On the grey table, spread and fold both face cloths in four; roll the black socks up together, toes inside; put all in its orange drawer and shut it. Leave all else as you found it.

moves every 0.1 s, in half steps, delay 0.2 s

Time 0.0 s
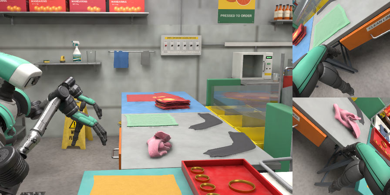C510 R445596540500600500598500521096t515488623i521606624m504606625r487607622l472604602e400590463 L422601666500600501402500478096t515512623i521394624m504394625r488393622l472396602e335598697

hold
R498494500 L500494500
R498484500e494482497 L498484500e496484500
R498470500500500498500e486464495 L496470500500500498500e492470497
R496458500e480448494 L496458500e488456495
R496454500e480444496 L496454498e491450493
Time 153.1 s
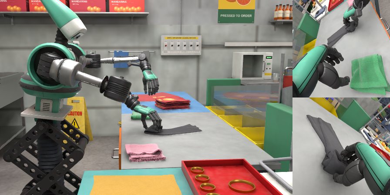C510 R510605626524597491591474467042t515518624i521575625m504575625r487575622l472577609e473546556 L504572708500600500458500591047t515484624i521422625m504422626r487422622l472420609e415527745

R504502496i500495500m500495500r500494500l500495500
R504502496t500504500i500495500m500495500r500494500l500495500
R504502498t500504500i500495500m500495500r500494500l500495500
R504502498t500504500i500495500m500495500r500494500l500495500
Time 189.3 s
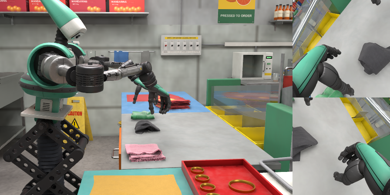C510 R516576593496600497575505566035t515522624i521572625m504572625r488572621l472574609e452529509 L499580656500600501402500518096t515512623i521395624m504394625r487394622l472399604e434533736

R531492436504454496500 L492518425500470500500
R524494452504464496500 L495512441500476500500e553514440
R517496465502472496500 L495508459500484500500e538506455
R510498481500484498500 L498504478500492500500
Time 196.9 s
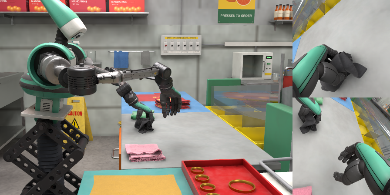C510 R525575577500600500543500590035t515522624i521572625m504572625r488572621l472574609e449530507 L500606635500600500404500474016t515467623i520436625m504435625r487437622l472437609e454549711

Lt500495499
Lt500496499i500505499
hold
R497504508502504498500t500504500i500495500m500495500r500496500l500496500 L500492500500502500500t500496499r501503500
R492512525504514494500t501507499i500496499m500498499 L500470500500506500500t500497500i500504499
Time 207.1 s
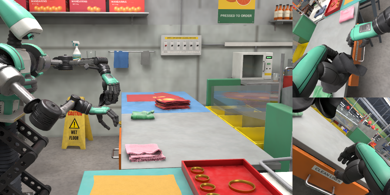C510 R457601623546589504588454508026t515527624i521567625m504567625r488568621l472570609e405567534 L450573658499600500436500576021t516473625i521437626m504437625r487442622l472442610e372530731

hold
hold
hold
hold
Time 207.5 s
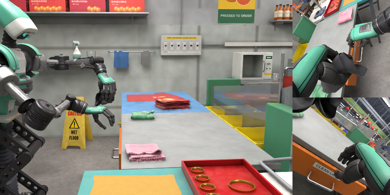C510 R454601623546589504588454508026t515527624i521567625m504567625r488568621l472570609e402567533 L447573658500600500435500576021t516473625i521437626m504437625r487442622l472442610e369530731

hold
hold
hold
hold
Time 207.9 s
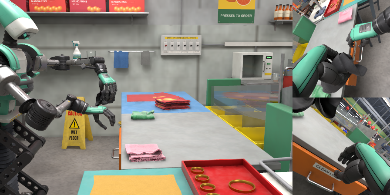C510 R454601623547588505588453508026t515527624i521567625m504567625r488568621l472570609e402567533 L447572658500600500435500576021t516473625i521437626m504437625r487442622l472442610e369530731

hold
R500522498500500498500 L498498500500512500500
R504550496 L498498500500524500500
R508578497500500496500 L500500500500536500500
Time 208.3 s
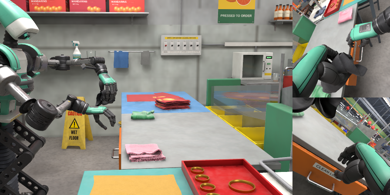C510 R454601623547588505588453508026t515527624i521567625m504567625r488568621l472570609e402567533 L447572658500600500436500577021t516473625i521437626m504437625r487442622l472442610e369530731

R510592495500500496500e485522509 L502500500500544500500
R508600495500500496500e485522515 L500498500500548500500
R508596497500500496500e484524519 L500498498500548500500
R506582499e484522521 L500498500500542498500
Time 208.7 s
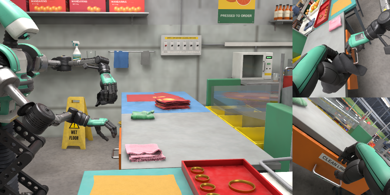C510 R457621622549587504587451508026t515527624i521567625m504567625r488568621l472570609e398572535 L447572658500600500463500593021t516473625i521437626m504437625r487442622l472442610e373531728

R504566500e488518519 L500500500500532500500
R502546500e491512515 L500498500500524500500
R500534500e493508511 L498500500500516500500
R500516500 L498498500500508500500
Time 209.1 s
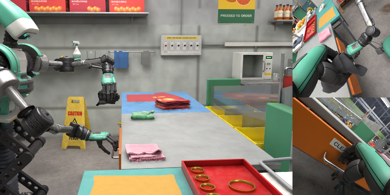C510 R458636622550587504586450508026t515527624i521567625m504567625r488568621l472570609e396576539 L447572658500600500488500599021t516473625i521437626m504437625r487443622l472442610e378532726

hold
hold
L500500500
Rt500501500m500499500r500499500l500499500
Rt500505500i500496500m500495500r500495500l500495500
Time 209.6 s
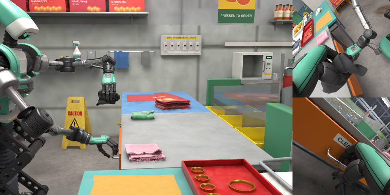C510 R458638622550587504586450508026t515527624i521567625m504567625r488567621l472570609e395577540 L447572658500600500491500600021t516473625i521437626m504437625r487443622l472442610e378532725

hold
Rm500495500r500495500l500494500
Rt500503500i500496500m500495500r499500500l500494500
Rt500503500i500496500m500494499r500501500l500494500
Rt500503500m500499499r500501500l501494500
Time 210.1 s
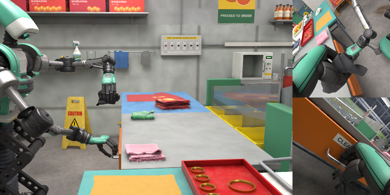C510 R458638622550587504586450508016t515532624i521563625m504562626r487563622l472563609e395577540 L447572658500600500491500600021t516473625i521437626m504437625r487443622l472442610e378532725

Rt500504500i500501500l501494500
Rt500504500l500494500
Rt500504500l500495500
Rt500504500l500499499
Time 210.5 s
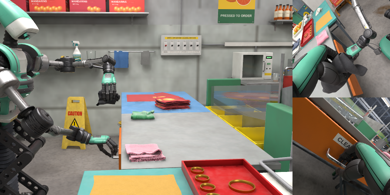C510 R458638622550587504586450508011t515536624i521562625m504562625r487564622l472557610e395577540 L447572658500600500491500600021t516473625i521437626m504437625r487443622l472442610e378532725

Rt500504500
Rt500504500
Rt500504500
Rt500504498i500497499m500498499r500499500l500502500
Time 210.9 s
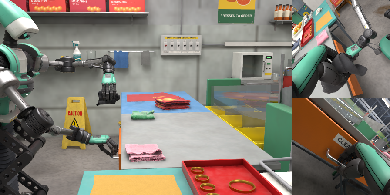C510 R458638622550587504586450508007t515540624i521563625m504562625r487564622l472557609e395577540 L447572658500600500491500600021t516473625i521437626m504437625r487443622l472442610e378532725

Rt502516492i499490497m500495498r500497499
Rt504528484i499484494m501491496r500495499
R500498500t504532481i499482492m501489495r501495498
Rt504529483i500483493r501495498l501498499
Ri500484494r501495498l501497499
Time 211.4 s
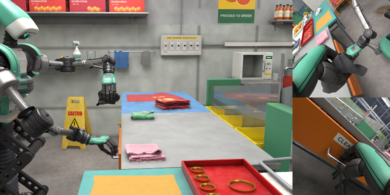C510 R458639622550587504586450508000t516546622i521559624m504560624r487563621l472559609e395577540 L447572658500600500491500600021t516473625i521437626m504437625r487443622l472442610e378532725

Ri499485494m500493497r500496499
Rt503528484
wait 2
R494494499
R486494499 L496500498
R474494498 L496502498
